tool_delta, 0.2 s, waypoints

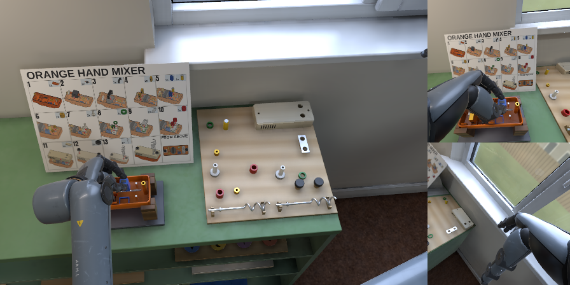R 522 606 579, 0 100 0, -40 0 92, 96, tips 17 -13 122, 29 106 123, 6 107 125, -18 107 121. L -190 838 417, 49 86 13, 38 -8 -92, 2, tips 16 -33 123, 24 -58 125, 6 -45 63, -14 -43 56. Camera 1011, 3 84 53, 100 -4 0

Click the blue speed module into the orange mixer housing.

R500500500t500500500i500500500 L477503517497499505498t506477491i498523489m500500500r500500500
